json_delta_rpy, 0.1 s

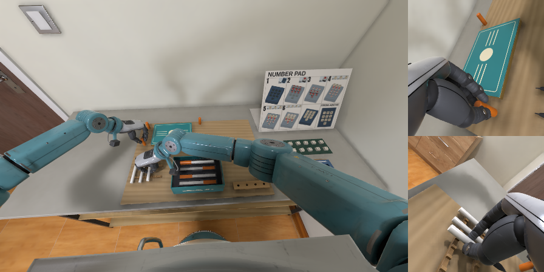R 398 207 845, 0 17 -98, 1 98 17, 0, tips 15 36 124, 16 57 125, 6 44 63. L 548 258 866, 0 0 -100, -76 65 0, 6, tips 16 -35 125, 24 -55 125, 6 -56 126. Base. Camera 132 -5 1392, 62 -4 -78, -6 -100 0

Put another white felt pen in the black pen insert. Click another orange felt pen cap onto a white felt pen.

{"right": {"position": {"x": 0.1, "y": -7.3, "z": 8.2}, "rotation": {"roll": -0.6, "pitch": -1.0, "yaw": 0.0}}, "left": {"position": {"x": -0.9, "y": -7.1, "z": 7.7}, "rotation": {"roll": 0.1, "pitch": 1.0, "yaw": 0.5}, "grip": 0.00}}
